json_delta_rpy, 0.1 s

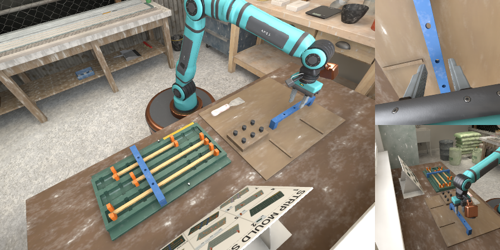R 782 -79 91, 0 0 -100, -93 36 0, 40. Base. Camera 822 -851 695, -45 50 -74, 80 59 -9

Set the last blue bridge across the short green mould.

{"arm": {"position": {"x": 0.3, "y": 0.4, "z": -3.6}}}
